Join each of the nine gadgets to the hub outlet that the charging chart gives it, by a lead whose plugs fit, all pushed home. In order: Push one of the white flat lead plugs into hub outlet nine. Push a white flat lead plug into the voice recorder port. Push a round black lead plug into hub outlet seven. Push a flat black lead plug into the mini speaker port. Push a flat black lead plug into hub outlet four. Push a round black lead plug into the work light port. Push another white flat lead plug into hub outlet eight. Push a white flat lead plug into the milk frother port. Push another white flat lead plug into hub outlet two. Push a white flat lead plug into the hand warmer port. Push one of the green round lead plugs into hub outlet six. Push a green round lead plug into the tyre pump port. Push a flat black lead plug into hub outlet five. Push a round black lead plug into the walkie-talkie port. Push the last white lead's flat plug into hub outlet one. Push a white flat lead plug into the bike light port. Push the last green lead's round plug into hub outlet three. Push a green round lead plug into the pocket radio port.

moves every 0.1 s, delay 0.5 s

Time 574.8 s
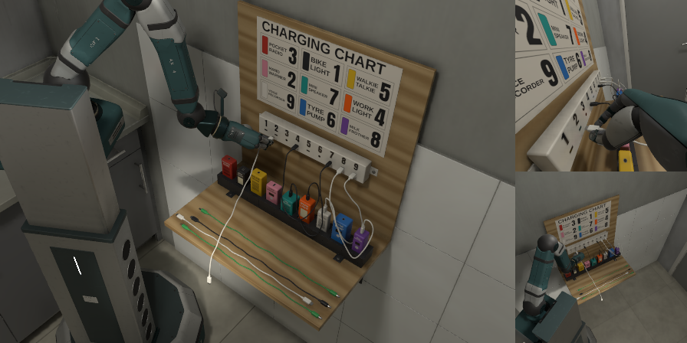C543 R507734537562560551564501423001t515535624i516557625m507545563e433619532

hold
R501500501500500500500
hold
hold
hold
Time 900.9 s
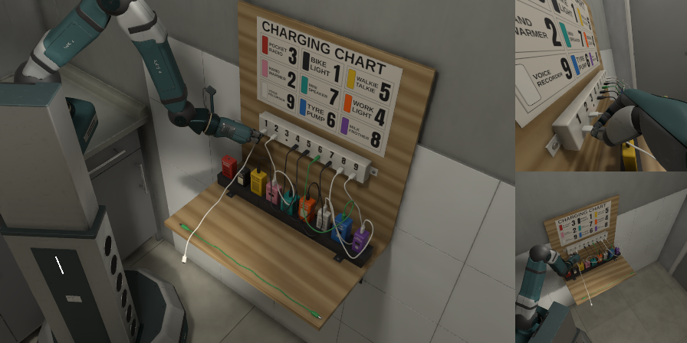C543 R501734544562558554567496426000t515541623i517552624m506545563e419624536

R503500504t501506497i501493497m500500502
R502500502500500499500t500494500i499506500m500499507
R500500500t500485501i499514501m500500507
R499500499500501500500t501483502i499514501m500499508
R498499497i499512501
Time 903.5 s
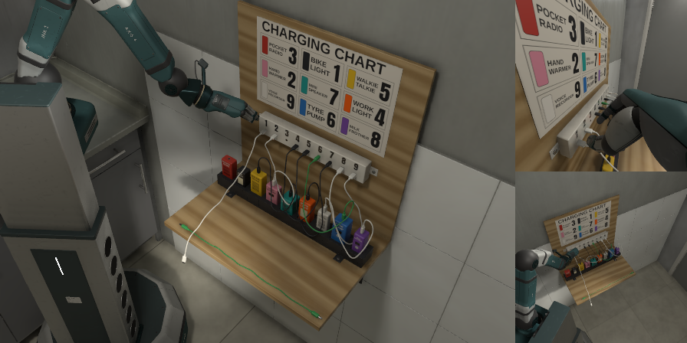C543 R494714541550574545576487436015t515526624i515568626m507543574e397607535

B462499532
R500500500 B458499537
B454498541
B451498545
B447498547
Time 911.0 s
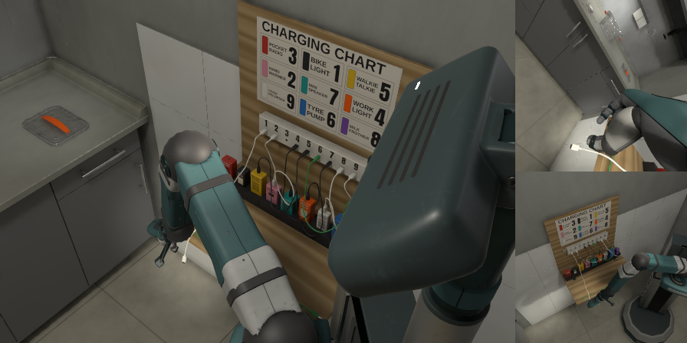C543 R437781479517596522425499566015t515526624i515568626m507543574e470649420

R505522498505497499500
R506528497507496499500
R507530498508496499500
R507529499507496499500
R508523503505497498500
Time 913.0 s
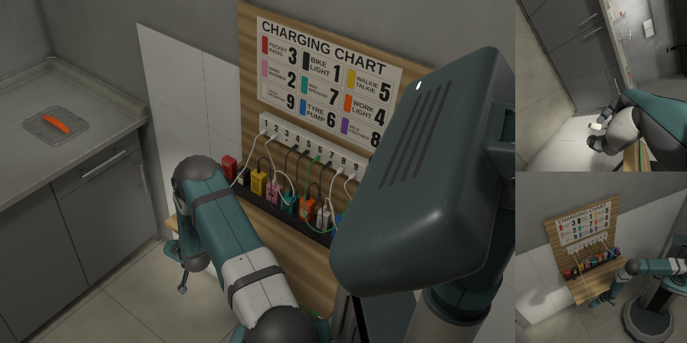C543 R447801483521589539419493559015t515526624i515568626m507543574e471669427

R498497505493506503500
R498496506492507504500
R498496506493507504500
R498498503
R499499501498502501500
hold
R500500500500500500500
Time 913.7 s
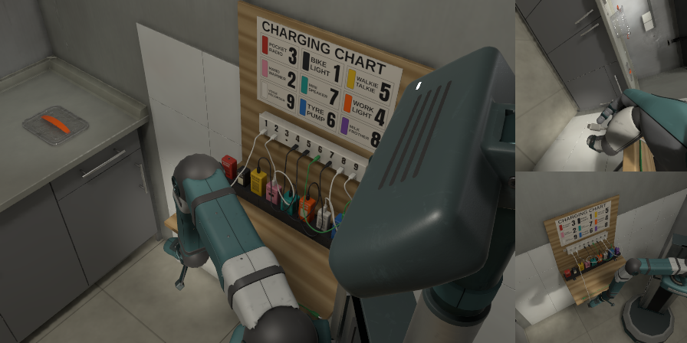C543 R446801484521592532423495563015t515526624i515568626m507543574e472668427

Rt500504501i500495500
R500500500
Rt500504500i500494500
Rt500505500i500494500
Rt500506500i501494500
Ri501494500
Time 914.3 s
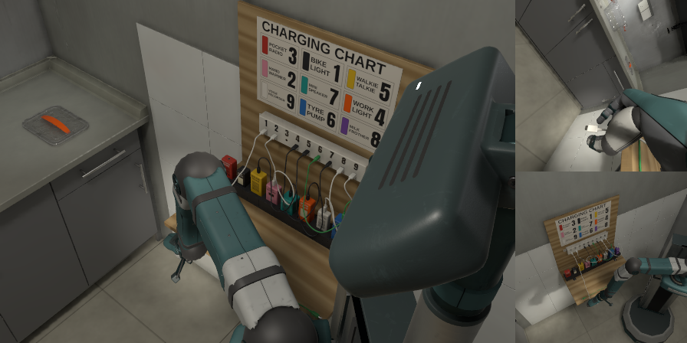C543 R446800485519595526427496568015t515526624i515568626m507543574e472667427

Rt500501499i500497499
Rt501505498i501494498m500500499
Rt501509497i502491497m500500497
Rt501511497i502490497
Ri501490496m500500497
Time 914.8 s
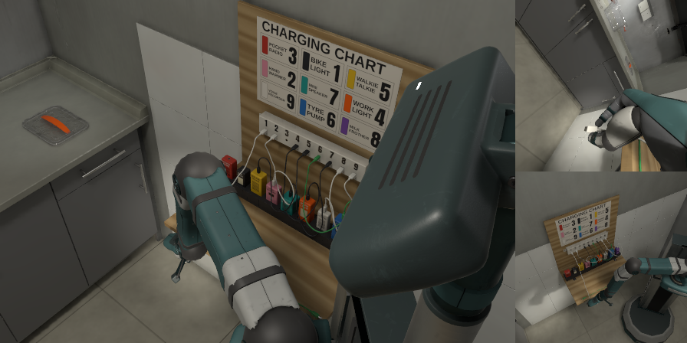C543 R446800485519595526427496568004t515532625i516560626m507543574e472667427

Rt501511497i501489496m500500497
Rm500500497
Ri502490497m500500497
hold
Rm500500497
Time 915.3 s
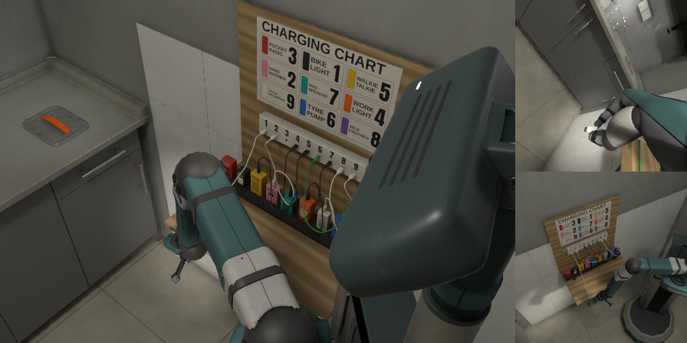C543 R446800485519595526427496568002t515534624i517557626m507543572e472667427

hold
Rm500500497
hold
hold
R499496499i501489496m500501498
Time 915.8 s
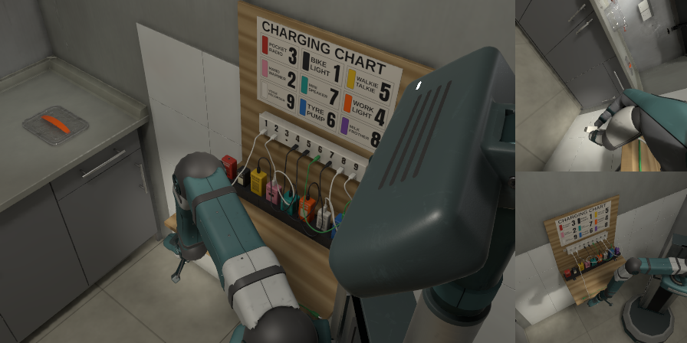C543 R446800485519595526427496568002t516534624i516557626m507543568e472667427

R498491498
R497485496
R496480495500500501500
R496474495
R497469496
R499464497
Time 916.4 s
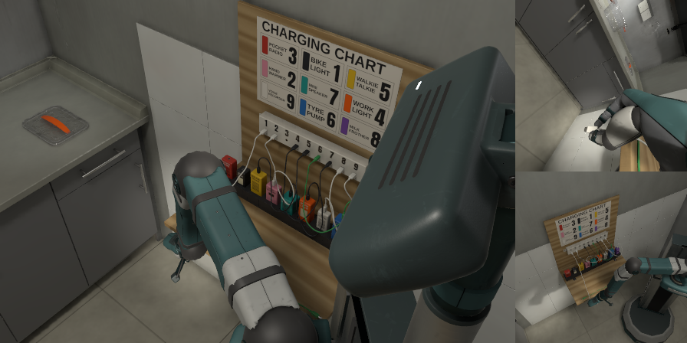C543 R446799485519595526427496568002t516534624i516557626m507544563e472667427

R502460497
R509457496501500499500
R517455493503500499500
R524456490504500498500
R529457488505500498500
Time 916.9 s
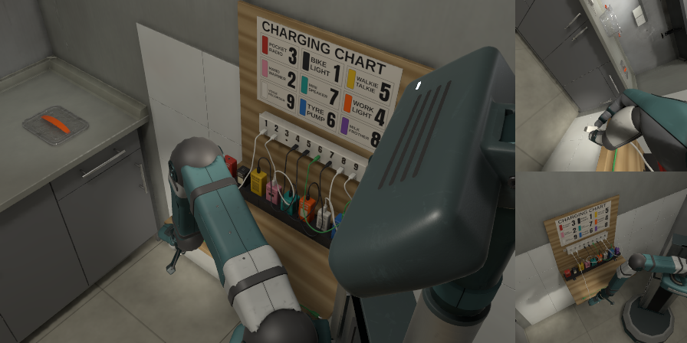C543 R444786482518595526426495567002t516534624i516557626m507545563e472656423

R531458488505501498500
R532459488505501497500
R533459488506501497500
R533458488506501497500
R532458489505502497500
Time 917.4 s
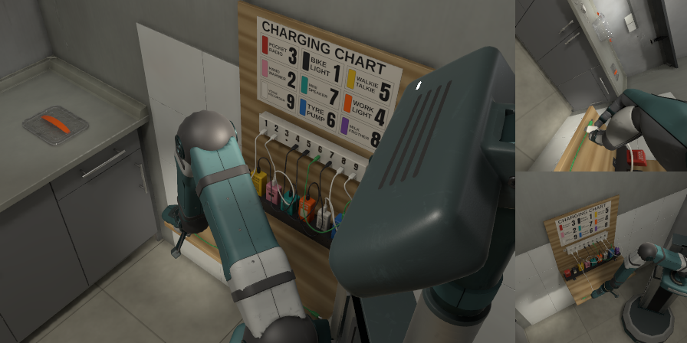C543 R451762479519593531426493567002t516534624i516557626m507545563e478635415

R532459489505502497500
R533459488506502497500
R532460488505502496500
R526467491504502497500
R519476494503502498500
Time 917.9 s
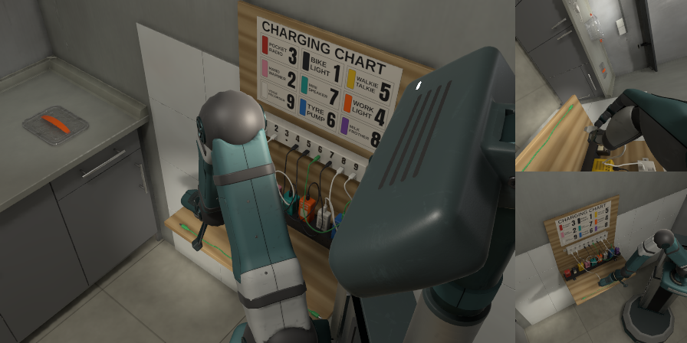C543 R468740472524588541427489567002t516534624i516557626m507545563e490616401

R511487498
hold
hold
hold
hold
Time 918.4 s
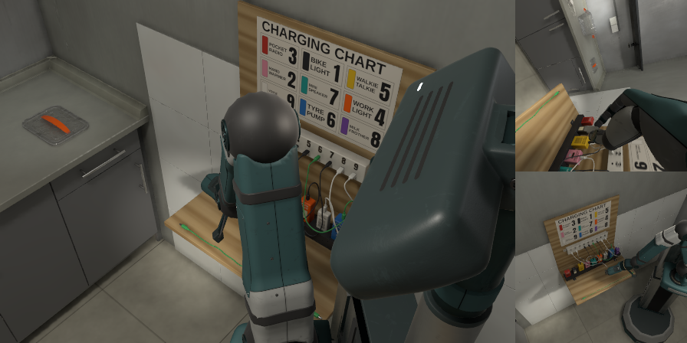C543 R482720466530583547429486569002t516534624i516557626m507545563e500603381

hold
hold
R501500501
hold
R500500500500500500500
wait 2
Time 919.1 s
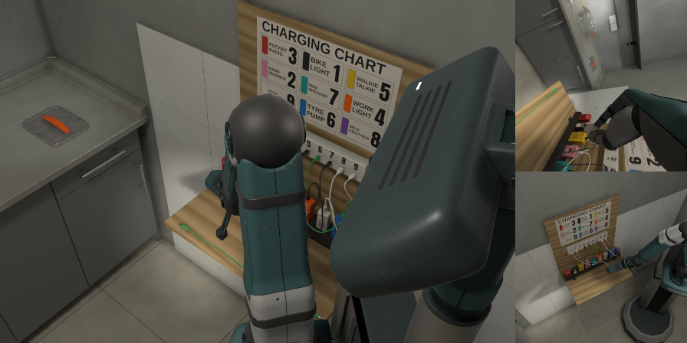C543 R484718466531582548429486569002t516534624i516557626m507545563e501602377

B501500499
B505500495
B510500490
R499500500 B515500485
B520500479
B525499474
R500500500 B531499469
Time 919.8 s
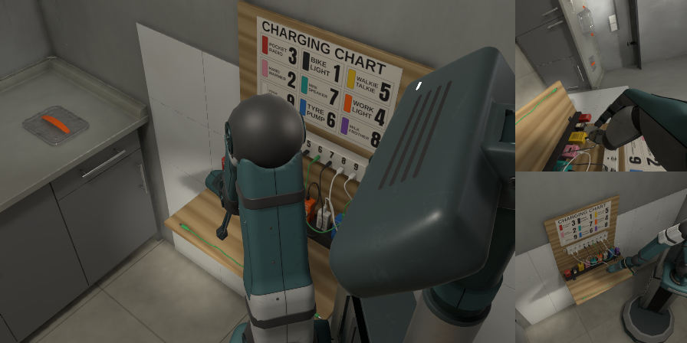C543 R485718466531582548429486569002t516534624i516557626m507545563e501602377

B536499466
B540499461
R500500501 B544498455
R501500501 B548498451
B553497448
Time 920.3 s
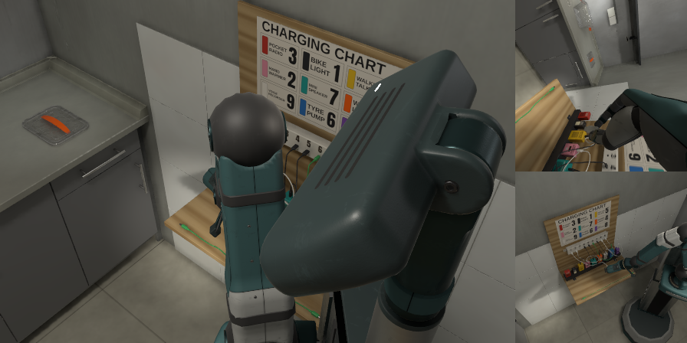C543 R483718468534582546434486574002t516534624i516557626m507545563e494602378

B556497445
B560497442
B563496439
B566496434
B568496433
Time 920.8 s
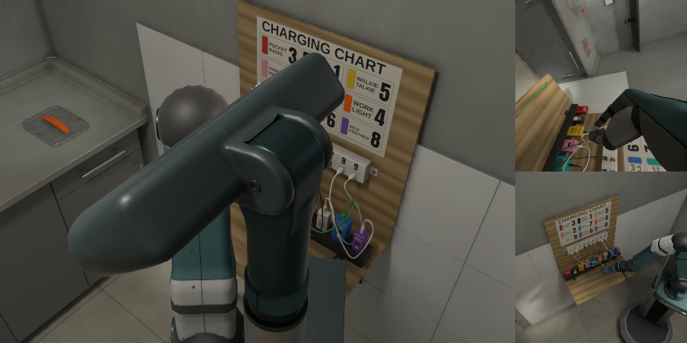C543 R480718474540582540446486583002t516534624i516557626m507545563e477602383

B570495432
R501500500 B572495428
B574495429
B575495428
B575495426
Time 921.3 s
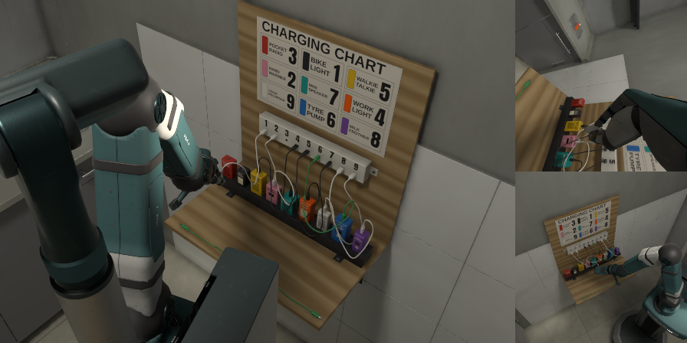C543 R476718483548582530466486593002t516534624i516557626m507545563e453602395

R502500500500500500500 B576494424
B576494425
B576494426
B575495428
B574495429
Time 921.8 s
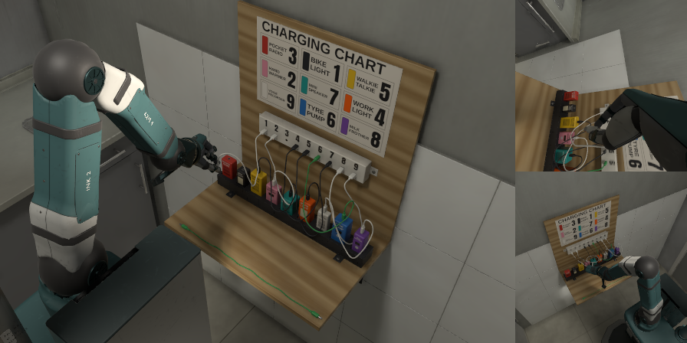C543 R473718494555582516492486599002t516534624i516557626m507545563e428602416

B572495429
B570495430
B568495433
B566495436
R500500500 B564496439
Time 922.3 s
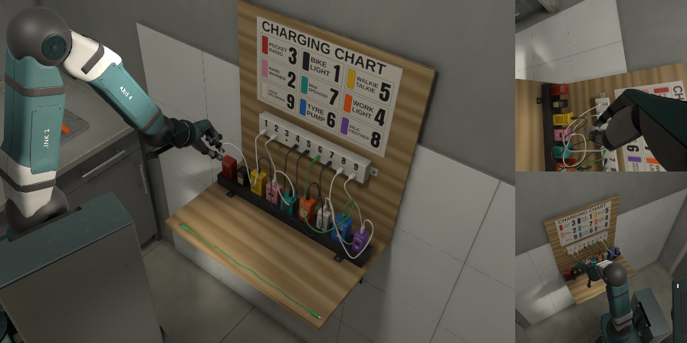C543 R475718506557582500520486597002t516534624i516557626m507545563e410602444

B560496443
B556496445
B553497449
B549497455
B544497458
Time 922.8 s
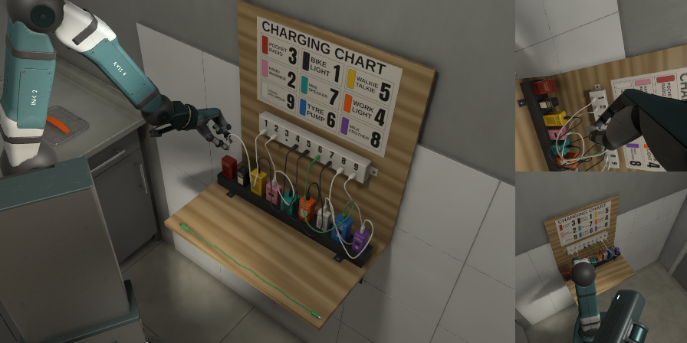C543 R480718517555582485544486589002t516534624i516557626m507545563e400602473

B540498463
B536498470
R500500500 B531499474
B526499478
B521499483
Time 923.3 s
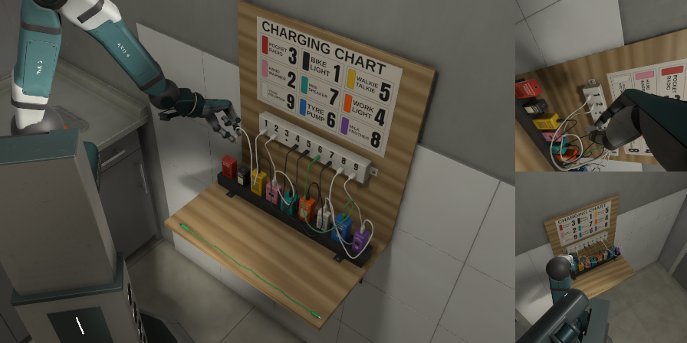C543 R485718524551582474561486578002t516534624i516557626m507545563e398602498

R500500500 B516499488
B510499493
B505499496
hold
hold
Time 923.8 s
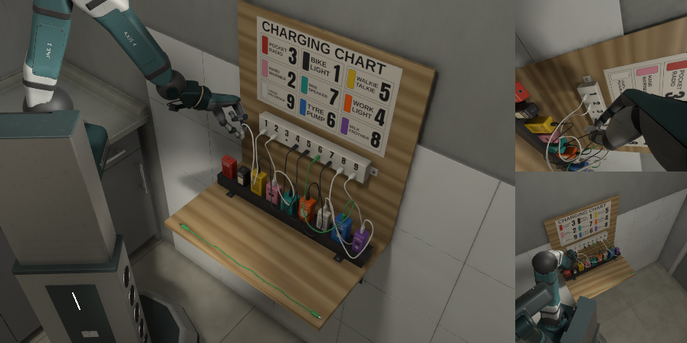C543 R489718528547582468571486569002t516534624i516557626m507545563e399602513

hold
hold
R499507503 B500500500
R499516505500499501500
R499526509500498502500
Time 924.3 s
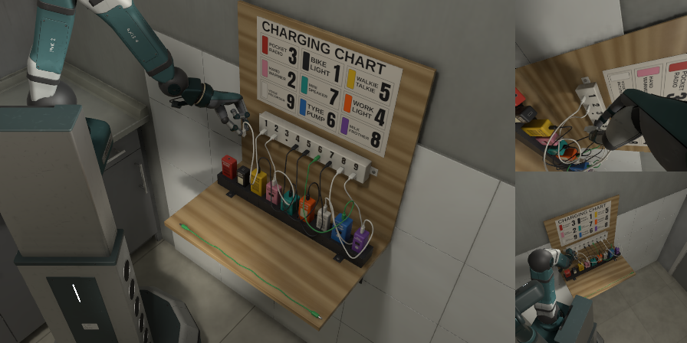C543 R490718530546582467572486568002t516534624i516557626m507545563e400602518

R499533512501498502500
R498536512501498502500
R497536513501498502500
R497535513501498501500
R498534511501498501500t500509497i502490496
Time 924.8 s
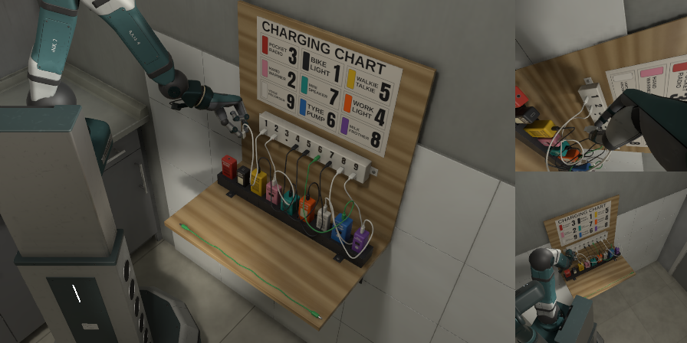C543 R489721531546583467572487568002t516534624i516557626m507545563e403603518

R499531508t499505499i501493498
R499526504500499501500t499504499i501495498m500500502
R499519502
R499513501m500500503
R499507500
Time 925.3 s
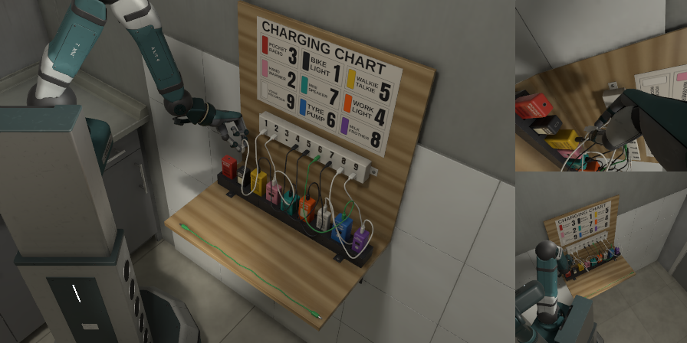C543 R488739537544585470570488570002t516534624i516557626m507545563e420612524

hold
hold
hold
hold
hold
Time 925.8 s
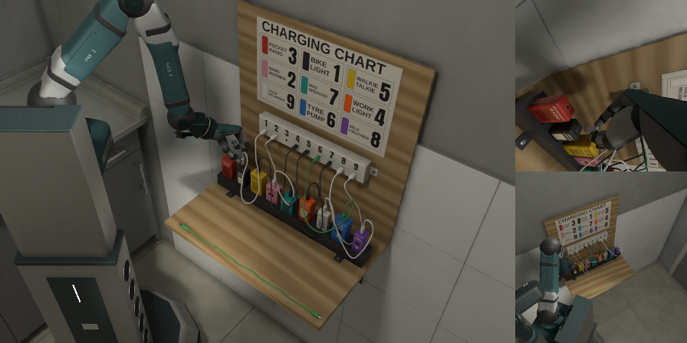C543 R488752540544585471569489571003t515533625i516557625m507544565e431622528

R500500501
Rt501506499
hold
hold
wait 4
R502504499500501502500t501506498i501494498
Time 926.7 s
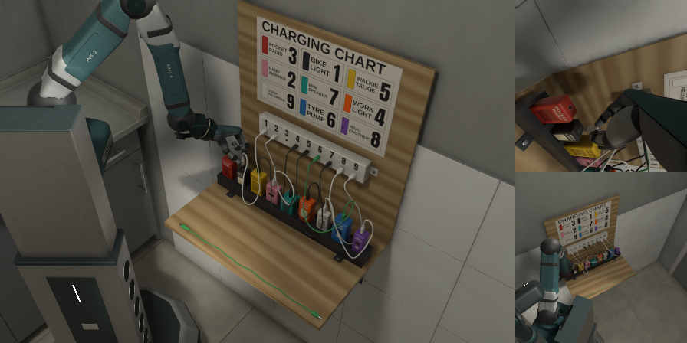C543 R488753540544585471569489571003t515533625i516557625m507545566e431622528

R503508498500501503500i501493498
R502507499t500507498m500500499
R501504500500500501500
R500501500
hold
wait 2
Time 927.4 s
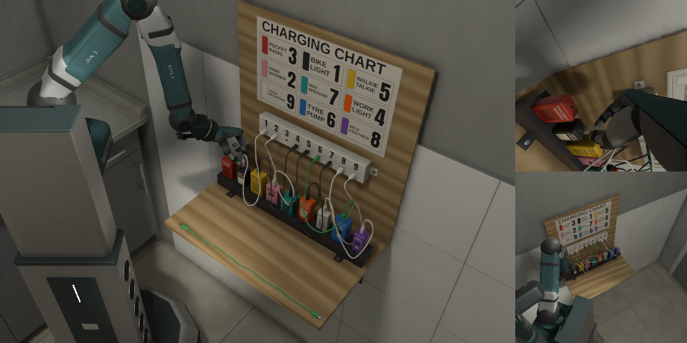C543 R488754539541586471570490571003t516534625i516557625m507545566e432623528

hold
R500500500
R500501499
R500502499
R500502500
R500502500
R500502500
R500502500t501507498m500500499
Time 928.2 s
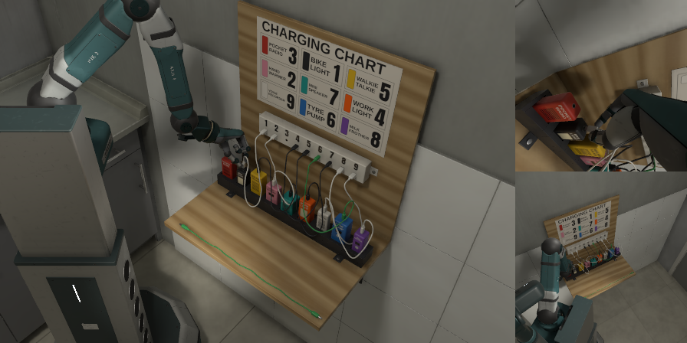C543 R489755539541586470570491571003t516534624i516558625m507545565e433624528

Rt501509497i501491497
Rt502510497i502490497m500500498
Rt502511497i502488496
Rt501512496i502486495
Rt501514496i502485495
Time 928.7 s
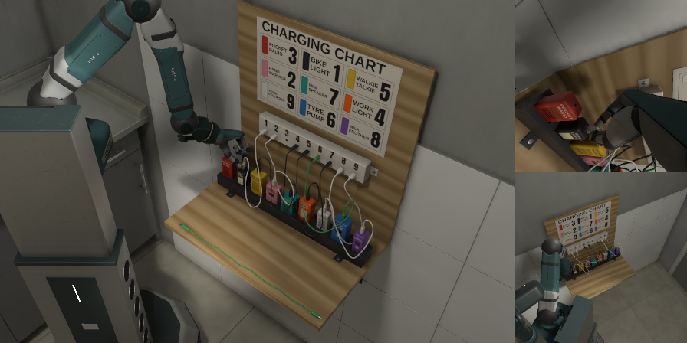C543 R489756539541586470570491571002t515534624i516558625m507545565e434624528

hold
hold
Rt502515494i503483493
R500502500t502516494i503482492
R499502501
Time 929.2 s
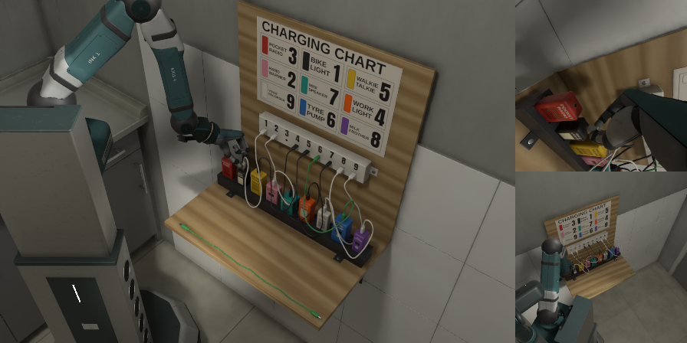C543 R489756539541586470570491571002t515535624i516557625m507545563e434625528

R499502501t502517494
hold
hold
hold
hold
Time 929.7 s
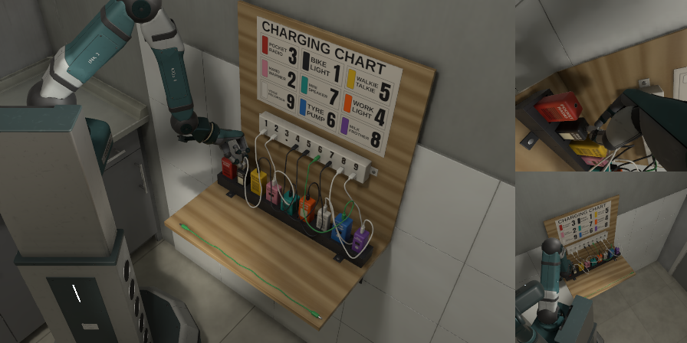C543 R489756539541586470570491571001t515535624i516557625m507545563e434625528

hold
R500502500t503521492i504479491
Ri504478490
R499503500
Rt503521492
Ri503477490
R500503500
hold
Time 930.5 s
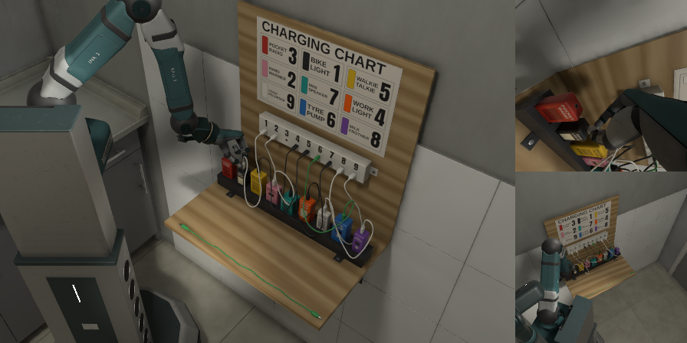C543 R488756539541586471570491571001t515535624i516557625m507545563e434625528

hold
hold
Rt506527488i506472485
R500503500t506529487i506470484
R500504500
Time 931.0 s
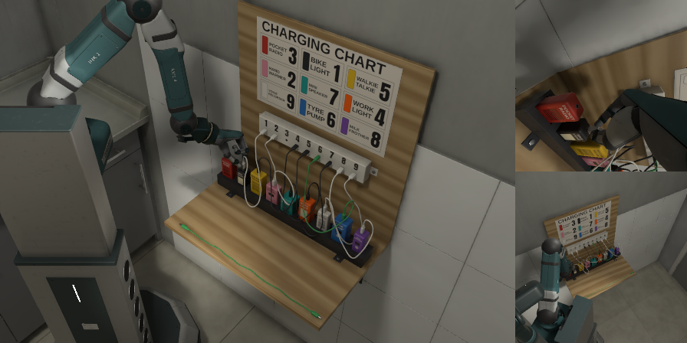C543 R488757540541586471570491571000t514536624i516557625m507544563e434625528

hold
R500504500
hold
hold
hold
hold
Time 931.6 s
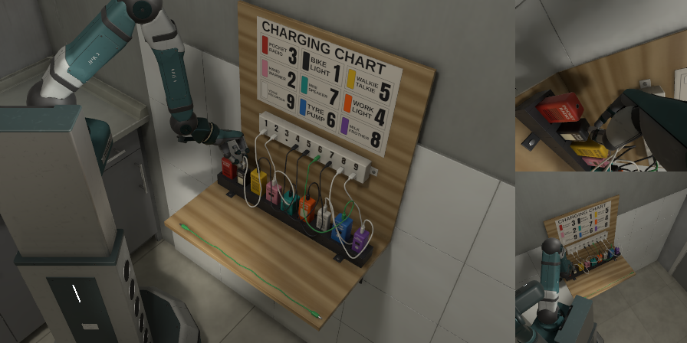C543 R488757540541586471570491571000t514536624i516556625m507544563e434625528

R500504500t507533484i507466481
R500505500t507534483i507466480
hold
R500506500t508534483i508465480
hold
R499506500
hold
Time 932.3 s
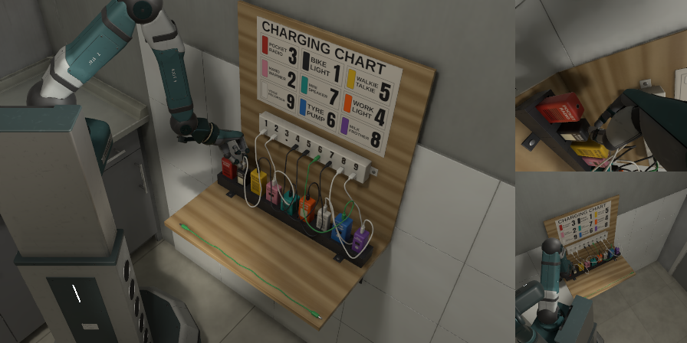C543 R488757540541586471570491571000t514536624i516556625m507544563e435625528

R500506500
hold
hold
hold
R499506500
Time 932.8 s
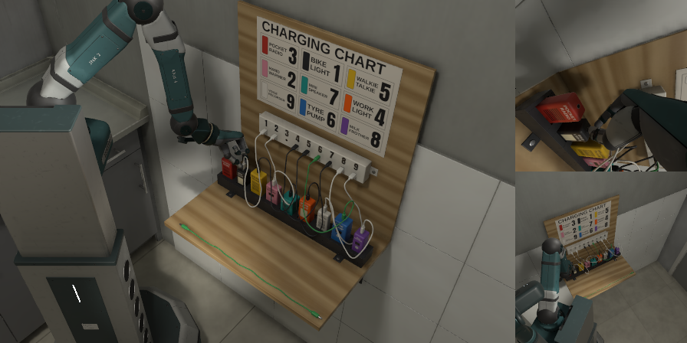C543 R488757540541586471570490571000t514536623i516557625m507544563e435626529

R499507499
hold
R500507500
R500508500
hold
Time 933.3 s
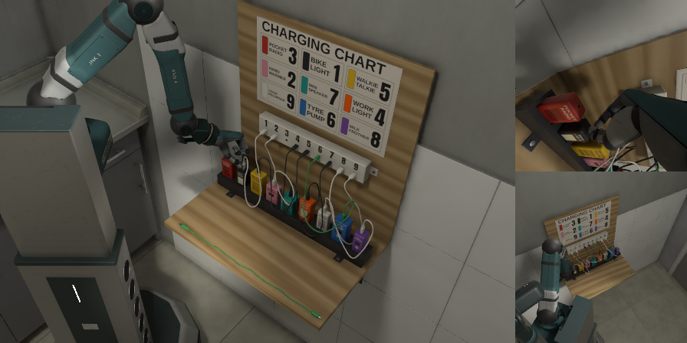C543 R488758540541586471570490571000t514536623i516557625m507544563e435626529

Rt509534483
hold
hold
hold
hold
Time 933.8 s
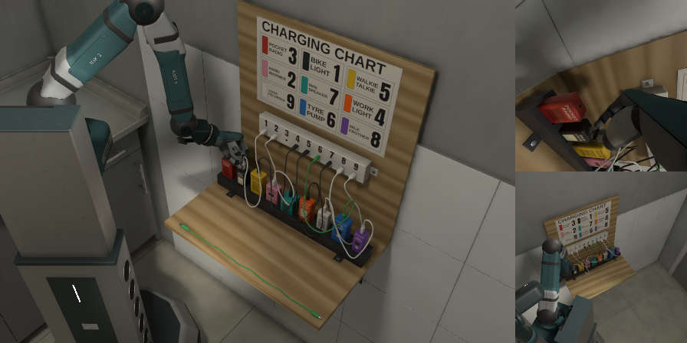C543 R488759540541586471570491571000t514536624i516556625m507544563e436627529

hold
hold
hold
hold
R500501500
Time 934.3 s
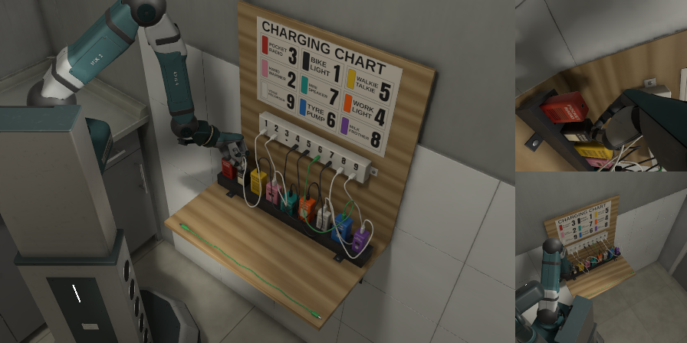C543 R488759540541586471570491571000t516536624i516556625m507544563e436627529

hold
R500501500
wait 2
Rt503519493i503481492
Rt500501500i500499500
Rt500498500i500502500
Rt501496500i500504500
Rt501496499i500505499m500500502
Rt500496500i499505500m500497504
Rt499499500i499503500m500499507
Rm499500504
Rm499500503
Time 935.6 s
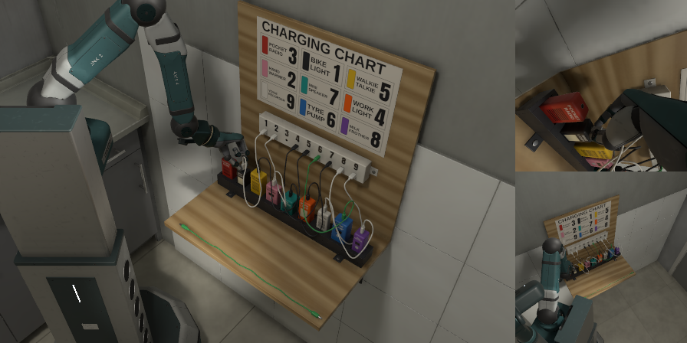C543 R488759540541587471570491571003t515534624i516558626m507544563e436627529

Rm500500502
R500497500m500500502
R500494500m500500502
R500491500m500500502
R500491499m500500502
